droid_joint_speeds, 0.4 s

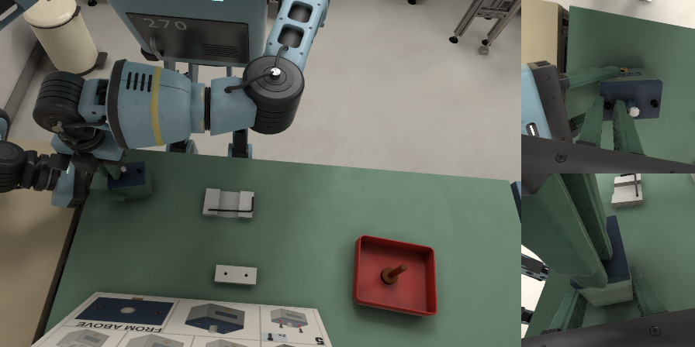R joints 90 50 -79 102 125 -58 -70, 451 -106 31, -19 80 -57, 97 24 0, 48. L joints 115 -6 -86 78 89 -94 -100, 451 -110 87, 1 1 -100, 6 100 1, 13. Torso joints 433. Base. Camera 768 176 740, -46 1 -89, -7 100 5

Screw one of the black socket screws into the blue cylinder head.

[-0.01, 0.00, 0.00, 0.00, 0.00, 0.00, 0.00, 0.65, 0.01, 0.01, -0.02, 0.01, 0.01, 0.03, 2.23, 0.88, 0.001, 0.000, 0.000, 0.000]
